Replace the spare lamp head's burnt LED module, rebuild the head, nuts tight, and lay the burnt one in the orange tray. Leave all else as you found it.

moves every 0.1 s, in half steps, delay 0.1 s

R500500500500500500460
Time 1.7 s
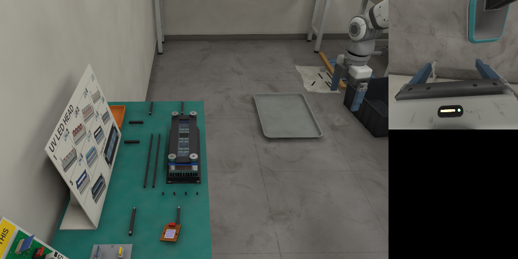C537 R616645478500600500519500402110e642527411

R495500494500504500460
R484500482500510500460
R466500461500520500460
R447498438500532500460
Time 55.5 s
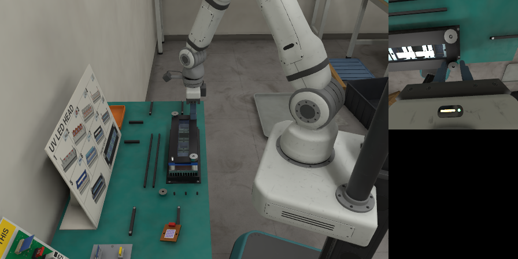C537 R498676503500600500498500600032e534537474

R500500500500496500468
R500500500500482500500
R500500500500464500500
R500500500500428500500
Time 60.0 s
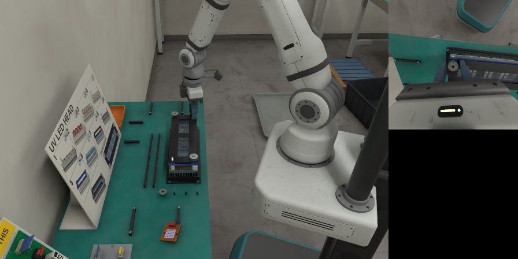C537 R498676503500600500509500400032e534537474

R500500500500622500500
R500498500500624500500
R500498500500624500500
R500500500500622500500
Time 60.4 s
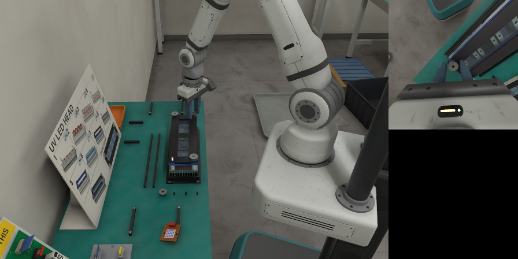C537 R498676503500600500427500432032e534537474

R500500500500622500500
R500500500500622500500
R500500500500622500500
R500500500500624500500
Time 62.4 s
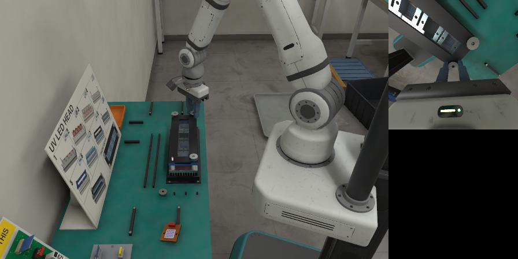C537 R498676503500600500425500566023e534537474

R500500500500376500500
R500500500500376500500
R500500500500378500500
R500500500500378500500
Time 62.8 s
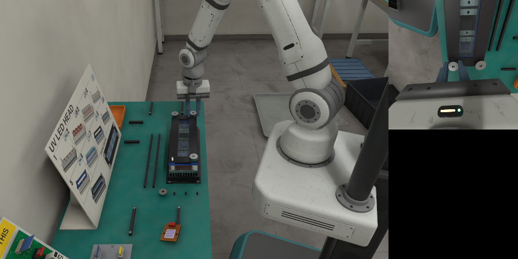C537 R498676503500600500400500493023e534537474

R500500500499378498500
R500500500499376498500
R500500500499376498500
R500500500500378500500
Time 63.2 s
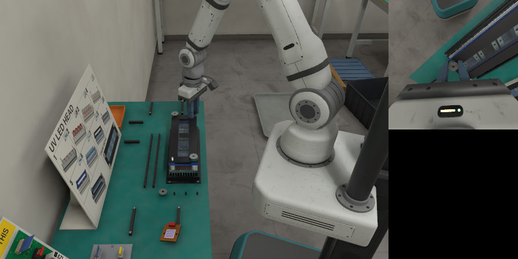C537 R498676503500600500453500412023e534537474

R500500500500378500500
R500500500499376498500
R500500500499376498500
R500500500500378500500
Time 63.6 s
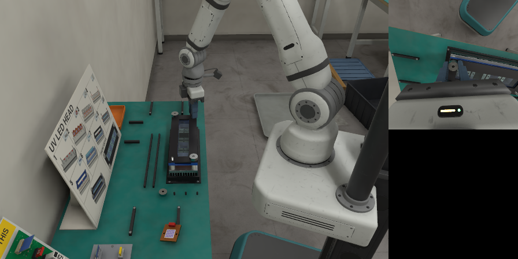C537 R498676503500600501540500408023e534537474

R500500500500378500500
R500500500499378498500
R500500500499378498500
R500500500500376500500
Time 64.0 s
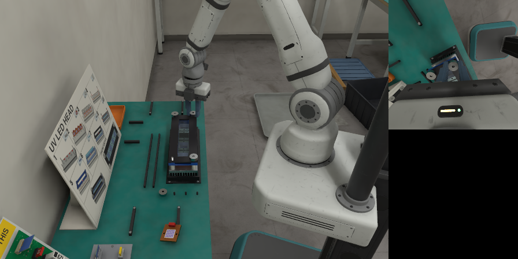C537 R498676503500600501596500473023e534537474

R500500500500380500500
R500500500499394498500
R500500500499414498500
R500500500500450500500
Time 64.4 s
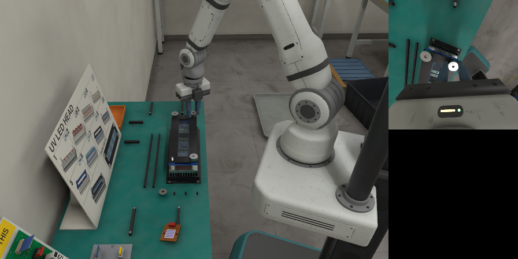C537 R498676503500600501589500545023e535537474

R500500500500482500500
hold
hold
R500500500500516500510
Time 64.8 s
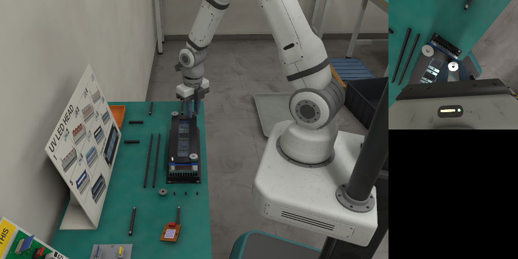C537 R498676503500600501577500564023e535537474

R500500500500538500509
R500500500500574500500
R500500500500604500500
R500498500500620500500
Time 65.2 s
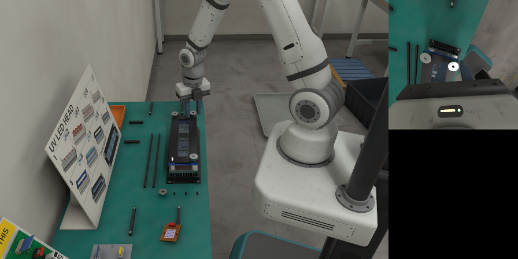C537 R498676503500600500595500530032e535537474

R500498500500622500500
R500500500500622500500
R500500500500622500500
R500500500500624500500
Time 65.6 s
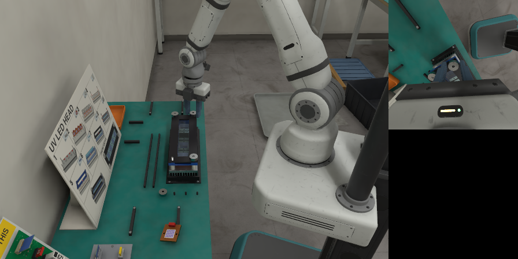C537 R498676503500600500583500445032e535537474

R502500499500624500500
R502500499500622500500
R500500500500622500500
R500498500500622500500
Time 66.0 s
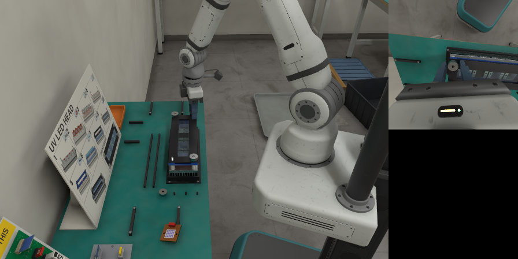C537 R498676503500600500508500400032e535537474

R500500500500622500500
R500500500500622500500
R500500500500624500500
R500500500500624500500
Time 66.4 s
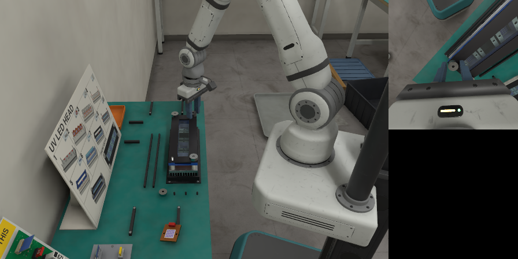C537 R498676503500600500436500423032e534537474

R500500500500622500500
R500500500500622500500
R500498500500622500500
R500498500500622500500
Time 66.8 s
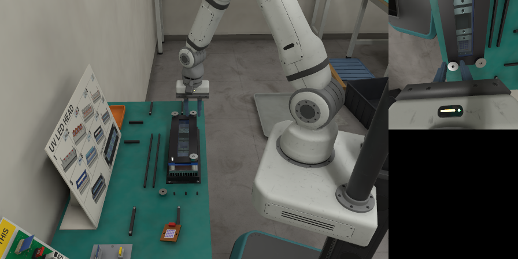C537 R498676503500600500400500503032e534537474

R500500500500624500500
R500500500500624500500
R500500500500620500500
R500500500501606502500
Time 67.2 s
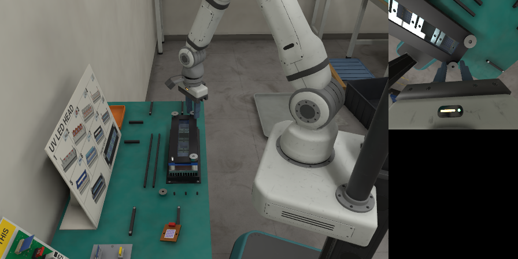C537 R498676503500600500440500580032e534537474

R501500502501586502500
R502498499500550500500
hold
R500500500
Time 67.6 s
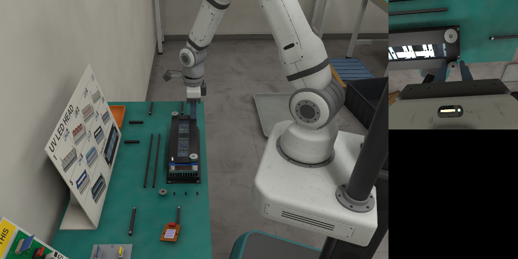C537 R498676503499600500498500600032e535537474

hold
hold
hold
R500500500500484500468
R500500500500462500500
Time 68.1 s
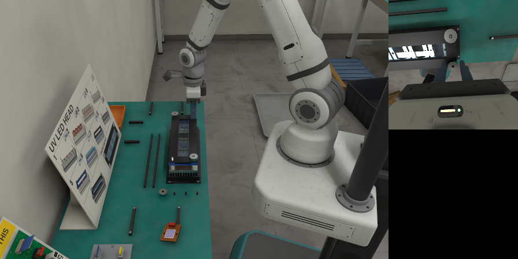C537 R498676503500600500498500600032e535537474

R500500500500426500500
R500498500500396500500
R500498500500382500500
R500498500500378500500
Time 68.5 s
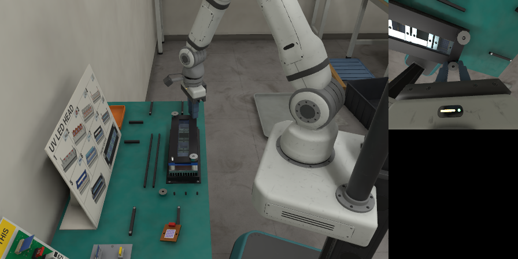C537 R498676503500600500450500587024e535537474

R500498500500376500500
R500498500500376500500
R500498500500378500500
R500498500500378500500
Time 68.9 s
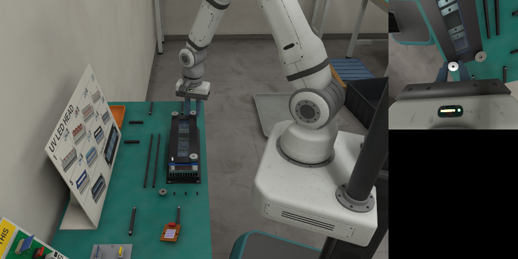C537 R498676503500600500404500526024e535537474

R500498500500378500500
R500498500500376500500
R500498500500376500500
R500498500500378500500
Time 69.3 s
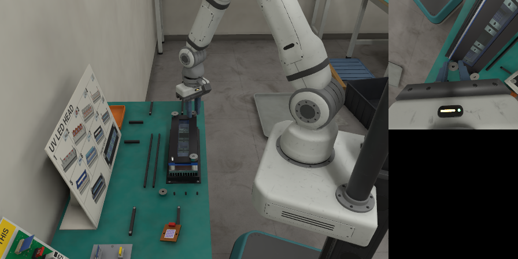C537 R498676503500600500426500433024e535537474

R500498500500378500500
R500498500499378498500
R500498500499376498500
R500498500500376500500
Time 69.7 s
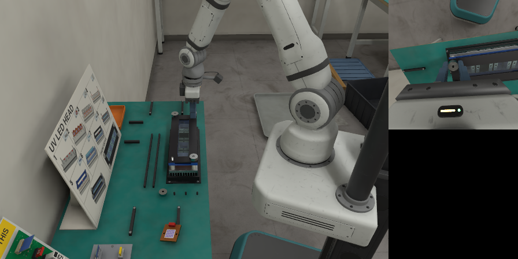C537 R498676503500600500506500400024e535537474

R500498500500378500500
R500498500500378500500
R500498500500376500500
R500498500500376500500
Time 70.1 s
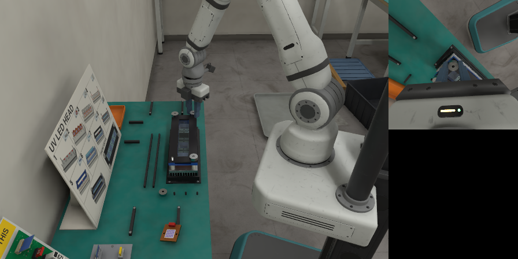C537 R498676503500600501575500434024e535537474

R500498500500378500500
R500498500499380498500
R500498500499394498500
R500498500500414500500
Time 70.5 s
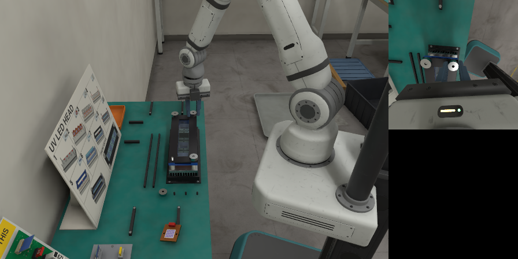C537 R498676503500600501596500528024e535537474

R500498500500450500500
R500498500500482500500
hold
hold
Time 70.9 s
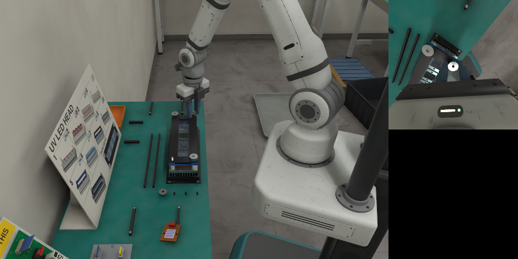C537 R498676503500600500577500564024e535537474

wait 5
R500498500500516500510
R500498500500538500508
R500498500500574500500
R500498500500604500500
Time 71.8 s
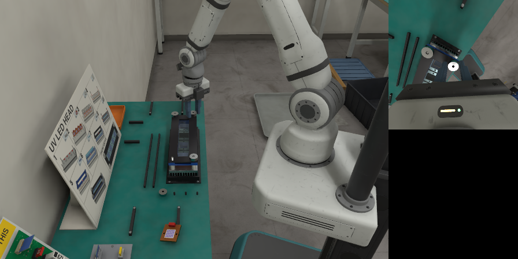C537 R498675503500600500585500553034e535537474

R500500500500618500500
R500500500500622500500
R500500500500624500500
R500500500500624500500
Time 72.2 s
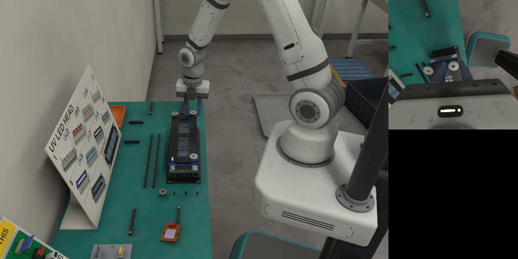C537 R498675503500600500597500475032e535537474

R500500500500622500500
R502500499500622500500
R502498499500622500500
R500498500500622500500
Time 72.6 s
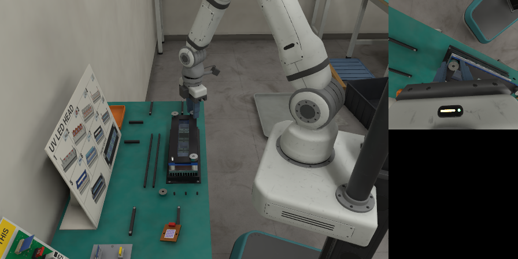C537 R498675503500600500541501409032e535537474

R500500500500622500500
R500500500500624500500
R500500500500624500500
R500500500500622500500
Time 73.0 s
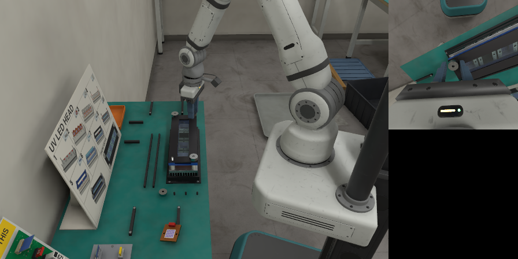C537 R498675503500600501454500411032e535537474

R500500500500622500500
R500500500500622500500
R500500500500622500500
R500500500500624500500
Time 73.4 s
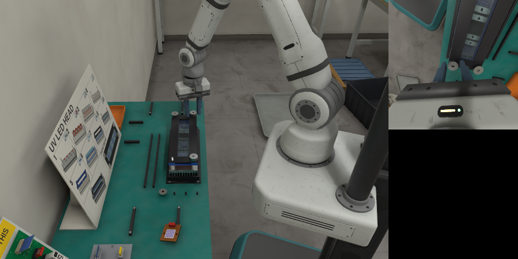C537 R498675503500600500402500480032e535537474

R500498500500624500500
R500498500500622500500
R500500500501622502500
R500500500501620502500
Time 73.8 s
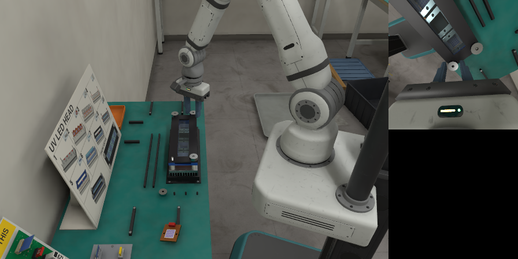C537 R498675503500600500424500564032e535537474

R502500499500606500500
R502500499500586500500
R500500500500550500500
R500498500500518500500
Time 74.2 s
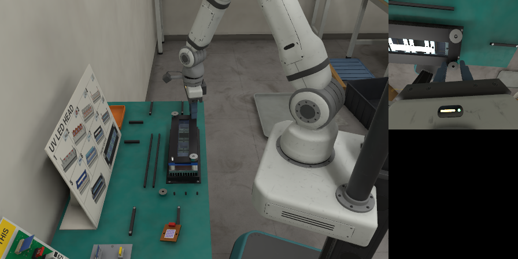C537 R498675503500600500490500599032e535537474

hold
hold
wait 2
R500502500
hold
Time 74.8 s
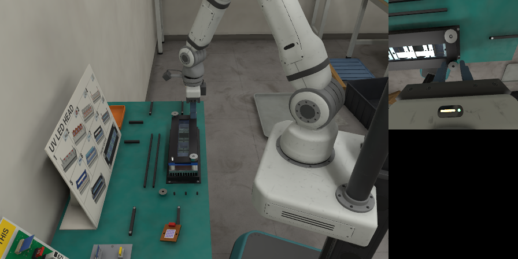C537 R498675503500600500498500600032e535537474

hold
hold
R500500500500484500468
R500500500500462500500
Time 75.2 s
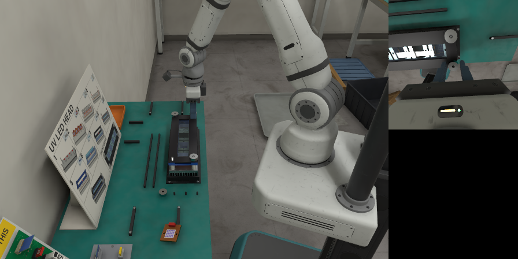C537 R498675503500600500498500600032e535537474

R500500500500426500500
R500498500500396500500
R500498500500382500500
R501498502500378500500
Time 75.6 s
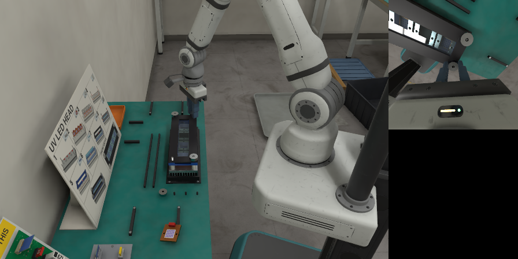C537 R498676503500600500441500581023e535537474

R501498502500376500500
R501498502500376500500
R501498502500378500500
R500498500500378500500
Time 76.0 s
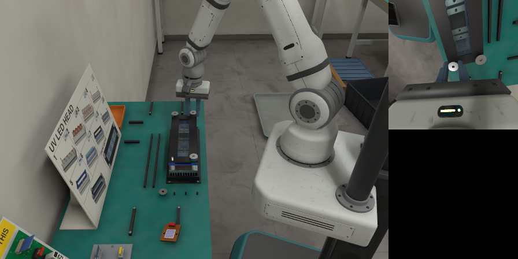C537 R498676503500600500400500504023e535537474

R498498501500378500500
R498498501500378500500
R498498501500378500500
R498498501500376500500
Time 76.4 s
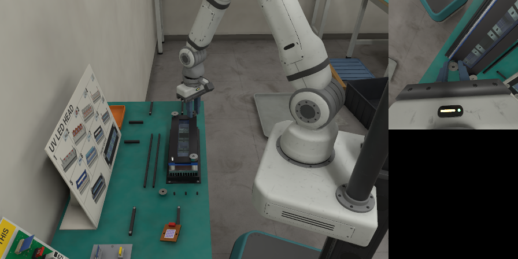C537 R498675503500600500434500425023e535537474

R498498501500376500500
R498498501500378500500
R498498501500378500500
R498498501500376500500
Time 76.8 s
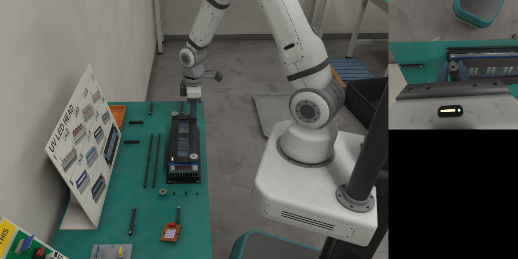C537 R498675503500600500518500402023e535537474

R500498500500376500500
R500498500500378500500
R500498500500378500500
R499496498500378500500
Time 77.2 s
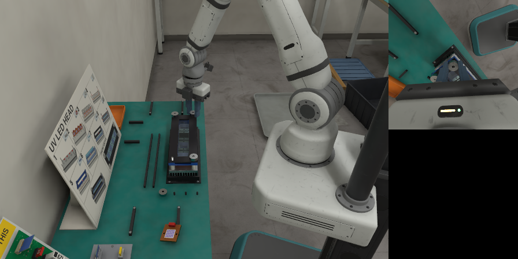C537 R498675503500600500588501452023e535537474

R500496500500378500500
R500496500500380500500
R500498500500394500500
R500498500500414500500
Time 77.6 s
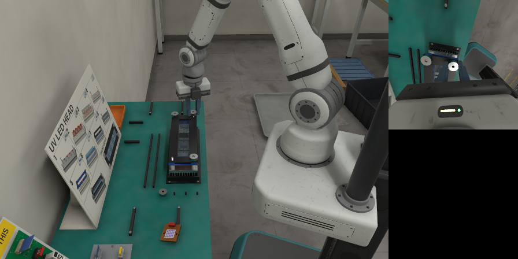C537 R498675503500600500593500537023e535537474

R502498499500448500500
hold
hold
hold
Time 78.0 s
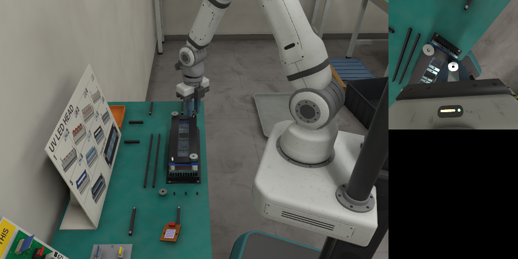C537 R498675503500600500577500564023e535536474

R500490500
R499480498
R498474486500508500500
R493476467500516500500
R486484435500532500500
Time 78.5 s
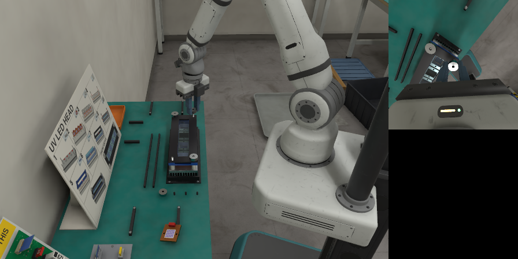C537 R498671502500600500578500562023e537535471

R480494406500546500500
R474500380500562500500
R472500366500572500500
R469498360500578500500
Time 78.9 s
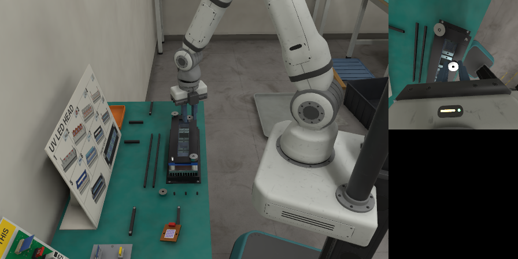C537 R494670484500600501594500534023e536532461

R471500359498580501500
R471500359498580501500
R471500359498580501500
R473500370498580501500
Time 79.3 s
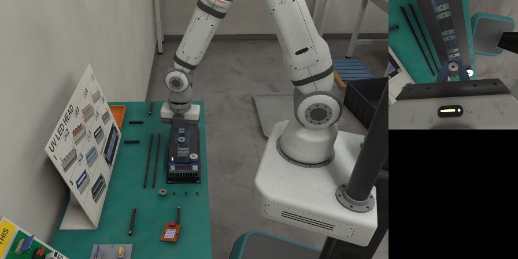C537 R488670454500600501597500478023e534531446

R476502389497580500500
R483508422497580500500
R489518451498580501500
R495536478498580501500
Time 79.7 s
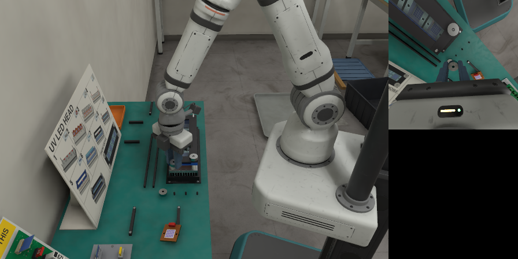C537 R484670433500600501574501433023e531532435

R498552494498576501500
R498560501500568500500
R500558500500556500500
R502542499500538500500
